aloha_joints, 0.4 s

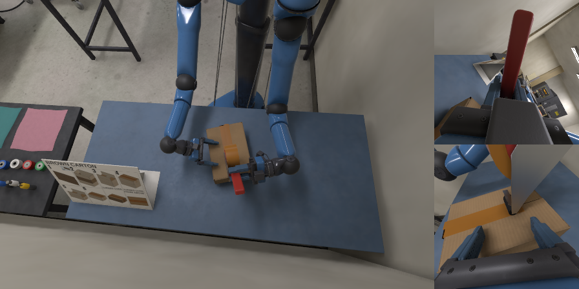R joints -18 40 58 59 -102 93, 549 131 123, -38 76 -53, 89 45 0, 94. L joints 28 22 94 86 -82 -17, 627 258 265, 60 -80 0, -55 -41 73, 26. Torso joints 619. Base. Camera 782 330 1067, -28 -21 -94, -47 88 -6
[0.490, 0.379, 1.639, 1.507, -1.433, -0.304, 0.28, -0.309, 0.704, 1.013, 1.029, -1.779, 1.616, 1.00, 0.619, 0.000, 0.000, 0.000]

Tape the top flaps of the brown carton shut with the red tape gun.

[0.499, 0.445, 1.515, 1.519, -1.440, -0.331, 0.00, -0.313, 0.704, 1.000, 1.015, -1.771, 1.610, 1.00, 0.618, 0.000, 0.000, 0.000]
